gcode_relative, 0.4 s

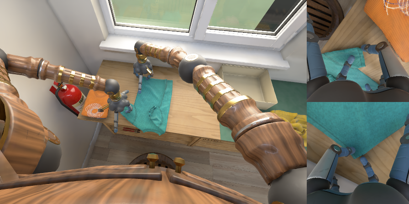R 747 190 861, -1 0 -100, 1 100 0, 30, tips 0 -25 179, 146 0 157, 0 25 179, -143 0 160. L 449 280 859, 0 0 -100, 0 100 0, 36, tips 0 28 179, 146 0 157, 0 -28 178, -146 0 158. Base. Camera 102 15 1709, 46 7 -88, 15 -99 0

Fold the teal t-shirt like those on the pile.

T1 G91 G1 X0.2 Y-1.0 Z-3.2 A0.0 B0.0 C0.0 S29.7
T2 G91 G1 X-0.1 Y-0.3 Z-2.9 A0.0 B0.0 C0.0 S29.6
T2 M100 (thumb) 0.0 -4.0 -2.0
T2 M100 (index) -2.0 0.0 1.9
T2 M100 (middle) 0.0 5.1 -2.7
T2 M100 (ring) 1.6 0.0 1.3
